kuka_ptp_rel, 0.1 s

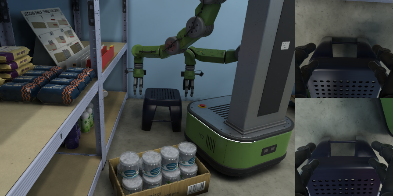R joints -41 1 21 67 145 108 33, 385 66 245, 0 -1 -100, -89 45 0, 100, tips 18 -58 146, 18 58 147, -18 58 147, -18 -58 147. L joints 20 18 21 41 151 97 -76, 533 359 246, -1 -1 -100, 89 -45 0, 101, tips 18 58 147, 18 -58 147, -18 -58 147, -18 58 147. Torso joints 266. Base. Camera -847 948 817, 83 -40 -39, -42 -91 3

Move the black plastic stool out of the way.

R: PTP_REL {A1 -0.11, A2 2.12, A3 -2.07, A4 -2.57, A5 1.56, A6 -3.47, A7 1.82}
R: GRIP(100.5)
L: PTP_REL {A1 -0.36, A2 1.93, A3 -2.60, A4 -1.96, A5 1.35, A6 -3.40, A7 1.44}
L: GRIP(100.3)
